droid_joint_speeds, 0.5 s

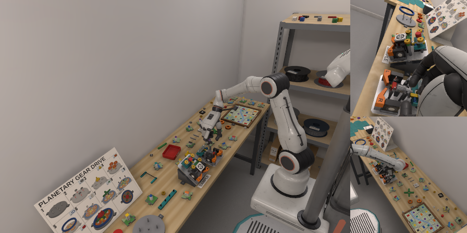R joints 24 24 101 11 93 -140, 516 -53 102, -20 11 -97, 25 97 6, 18, tips 24 39 155, 24 95 156, 9 61 105, -14 57 94, -31 56 84. Torso joints 504. Base. Camera 3 916 1004, 54 -65 -54, -80 -60 -8

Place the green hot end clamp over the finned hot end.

[-0.08, -0.18, 0.19, 0.73, -0.96, 1.13, 0.85, 0.000, 0.000, 0.000, 0.000, 0.000, 0.000, 0.000, 0.000, 0.000, 0.000, 0.000, 0.000, 0.000, 0.000, 0.000, 0.000, 0.000, 0.000, 0.000]
